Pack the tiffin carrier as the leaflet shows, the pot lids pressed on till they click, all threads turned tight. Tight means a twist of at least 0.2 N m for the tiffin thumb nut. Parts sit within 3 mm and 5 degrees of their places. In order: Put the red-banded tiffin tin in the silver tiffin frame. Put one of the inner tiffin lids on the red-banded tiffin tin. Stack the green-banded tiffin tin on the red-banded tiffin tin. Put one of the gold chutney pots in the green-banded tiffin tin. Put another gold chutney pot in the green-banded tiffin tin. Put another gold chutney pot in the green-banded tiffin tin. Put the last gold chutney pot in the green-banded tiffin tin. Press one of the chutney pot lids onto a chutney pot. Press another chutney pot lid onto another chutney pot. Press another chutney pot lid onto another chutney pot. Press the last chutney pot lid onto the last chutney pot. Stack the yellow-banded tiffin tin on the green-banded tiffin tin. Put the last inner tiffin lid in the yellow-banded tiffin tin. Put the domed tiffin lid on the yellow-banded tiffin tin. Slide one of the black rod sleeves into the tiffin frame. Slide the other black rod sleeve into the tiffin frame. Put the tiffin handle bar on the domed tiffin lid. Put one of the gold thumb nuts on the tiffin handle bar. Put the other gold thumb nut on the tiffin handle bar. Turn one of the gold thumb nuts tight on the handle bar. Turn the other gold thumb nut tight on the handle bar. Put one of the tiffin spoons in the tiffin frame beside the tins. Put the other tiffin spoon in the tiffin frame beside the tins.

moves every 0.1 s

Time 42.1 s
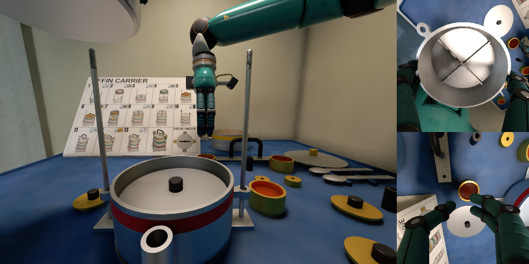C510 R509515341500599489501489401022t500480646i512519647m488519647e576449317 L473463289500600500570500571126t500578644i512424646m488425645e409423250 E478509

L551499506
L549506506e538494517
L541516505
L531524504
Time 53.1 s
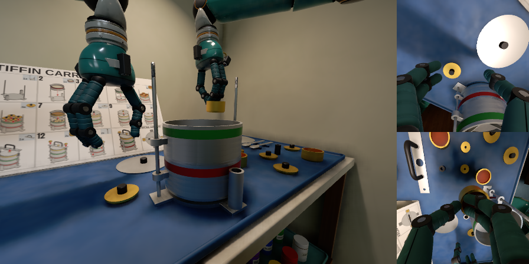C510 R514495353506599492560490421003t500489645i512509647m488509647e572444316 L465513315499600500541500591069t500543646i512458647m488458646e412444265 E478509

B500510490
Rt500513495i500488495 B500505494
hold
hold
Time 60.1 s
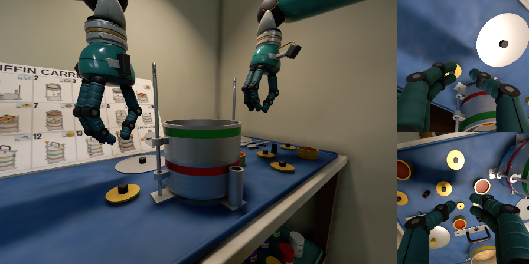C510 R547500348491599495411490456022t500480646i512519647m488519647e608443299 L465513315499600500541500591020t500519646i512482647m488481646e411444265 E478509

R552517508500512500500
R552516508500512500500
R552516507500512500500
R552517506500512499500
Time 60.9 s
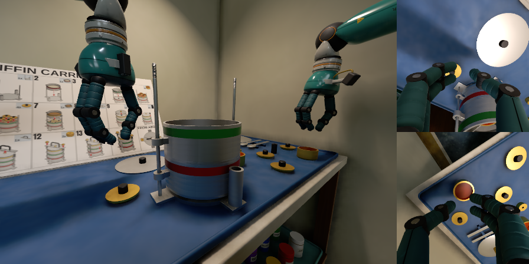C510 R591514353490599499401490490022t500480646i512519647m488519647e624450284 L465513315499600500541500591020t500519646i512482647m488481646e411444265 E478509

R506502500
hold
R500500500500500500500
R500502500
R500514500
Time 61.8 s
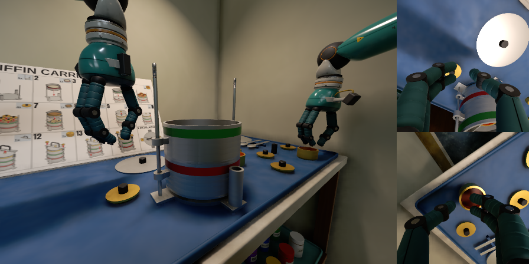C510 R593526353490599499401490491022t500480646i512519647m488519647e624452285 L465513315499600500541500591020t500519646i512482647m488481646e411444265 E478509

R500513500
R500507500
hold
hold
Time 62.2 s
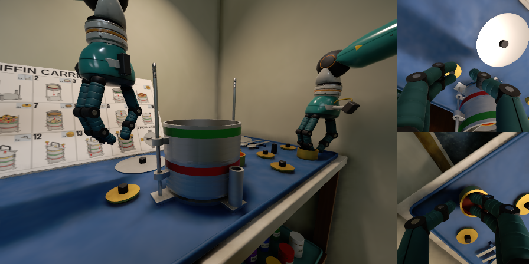C510 R593530353489599499401489491022t500480646i512519647m488519647e624452286 L465513315499600500541500591020t500519646i512482647m488481646e411444265 E478509

Rt500505500i500495500m500495500
Ri500494500
Rt500506500m500495500
Rt500506500i500494500m500494500
Rt500505500i500494500m500494500
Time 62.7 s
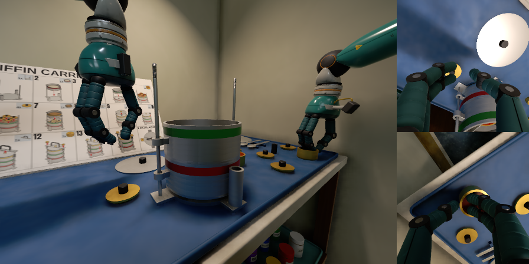C510 R593530353489599499401489491012t500485646i512514647m488514647e624452286 L465513315499600500541500591020t500519646i512482647m488481646e411444265 E478509

Rt500505500i500494500m500494500
Rt500501500i500494500m500494500
Rt500503499i500498499m500498499
Rt500508496i500495497m500495497
Rt500514494i500492496m500492496
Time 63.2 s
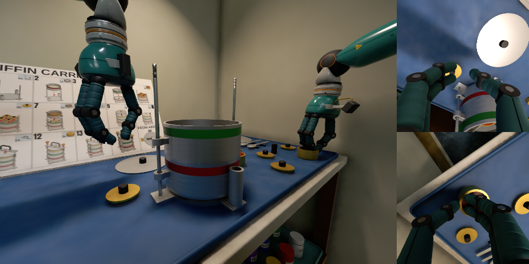C510 R593530353489599499401489491005t500488646i512510647m488510647e624452286 L465513315499600500541500591020t500519646i512482647m488481646e411444265 E478509

Rt500516492i500489495m500489495
Rt500515493
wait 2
R499485500500498500500
R497470498500495500500
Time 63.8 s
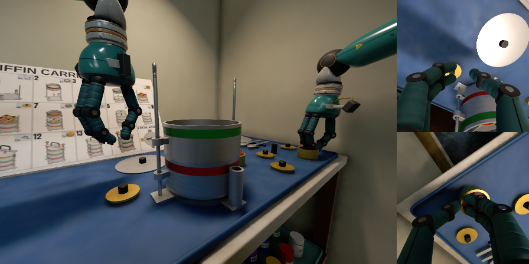C510 R593528352489599498401489490003t500489645i512509647m488509647e624452286 L465513315499600500541500591020t500519646i512482647m488481646e411444265 E478509

R488460493501490499500
R478458487501485499500
R469461482500482499500
R463466478500482499500
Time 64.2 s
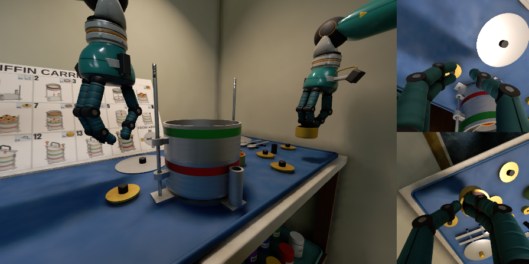C510 R586513349490600498404490474003t500490645i512509647m488509647e625450284 L465513315499600500541500591020t500519646i512482647m488481646e411444265 E478509

R458472476500482499500e493491505
R457475475500481499500
R455477474499481500500
R455480474499481500500
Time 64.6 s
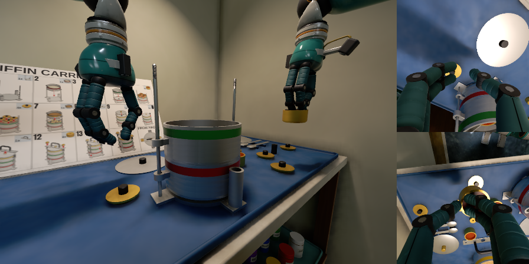C510 R568501339493600496415492448003t500490645i512509647m488509647e621446287 L465513315499600500541500591020t500519646i512482647m488481646e411444265 E478509

R455479474499480500500
R455478473499480500500e480486515
R455479473499481500500
R454480473499482500500
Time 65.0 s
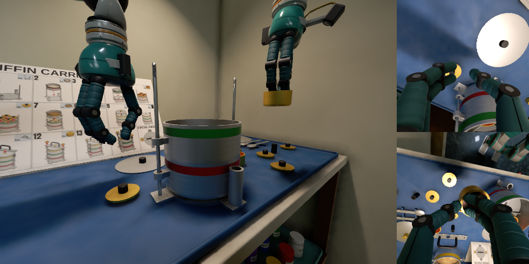C510 R545490326495600493436491424003t500490645i512509647m488509647e613440294 L465513315499600500541500591020t500519646i512482647m488481646e411444265 E478509

R452484475499482500500
R450490478499482501500
R448497481499483501500e461486519
R448503483499483501500e456488519
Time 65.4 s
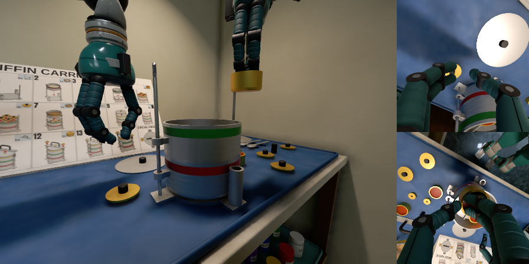C510 R524486317497600491458490410003t500490645i512509647m488509647e597434303 L465513315499600500541500591020t500519646i512482647m488481646e411444265 E478509

R451511486499483501500e456494518
R458520489499484501500e461501516
R472525493499487501500
R485524497499490501500
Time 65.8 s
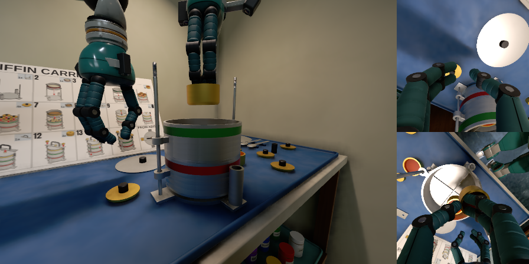C510 R506493312499599489480489403003t500490645i512509647m488509647e581434310 L465513315499600500541500591020t500519646i512482647m488481646e411444265 E478509

R495516499500494501500
hold
R500500500
hold
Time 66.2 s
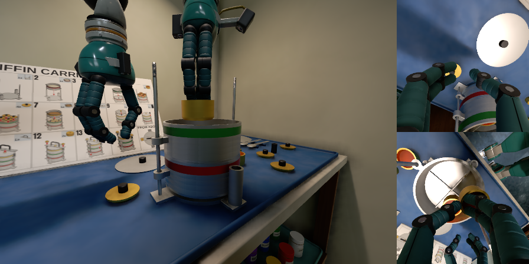C510 R504497312498599489486489402003t500490645i512509647m488509647e579435311 L465512315499600500541500591020t500519646i512482647m488481646e411444265 E478509

R500500500499500500500
R501502502497500500500
R501506503496500500500
R501514502
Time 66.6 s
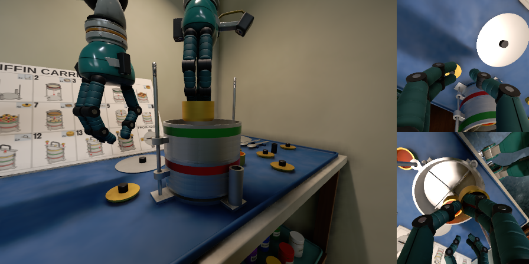C510 R505498313498599486486485402003t500490645i512509647m488509647e579437312 L465512315499600500541500591020t500519646i512482647m488481646e411444265 E478509

R500521500499500500500
R500524499
R500522499
R500517499
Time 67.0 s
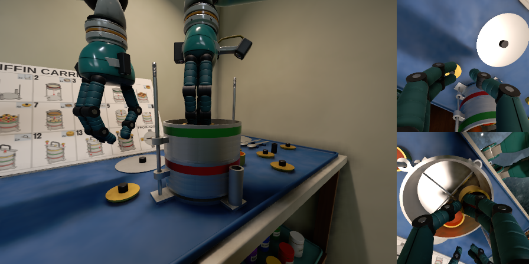C510 R505508312498599485486485402003t500490645i512509647m488509647e579441313 L465512315499600500541500591020t500519646i512482647m488481646e411444265 E478509

R500513500
R500509500
R500505500
hold
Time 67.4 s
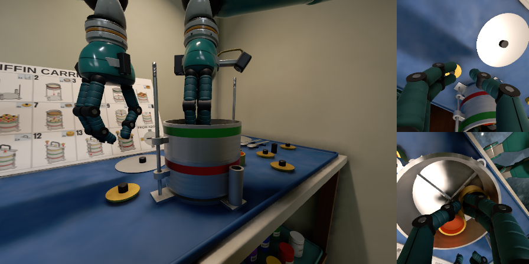C510 R505512312498599485486485402003t500490645i512509647m488509647e579442314 L465512315499600500541500591020t500519646i512482647m488481646e411444265 E478509

R500500500
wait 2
Rt500507498i500494498m500494498
R500499500t500499500i500499500m500499500
Rt500499500i500502500m500502500
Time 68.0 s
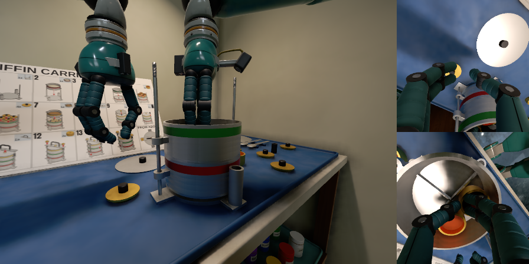C510 R505512312498599485486485402005t500488646i512510647m488510647e579442314 L465512315499600500541500591020t500519646i512482647m488481646e411444265 E478509

R500499500t500498500i500503500m500503500
R500498500t500497499i500504499m500504499
R500495500t500494500i500507500m500507500
R500484500m500506500
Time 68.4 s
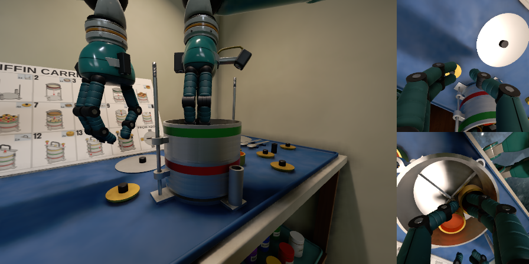C510 R505511312498599485486485402012t500485645i512514646m488514646e579442314 L465512315499600500541500591020t500519646i512482647m488481646e411444265 E478509

R500473501500501500500i500504500m500504500e501486494
R502469504500504499500i500501500
R504470509500507499500
R509475520501511499500
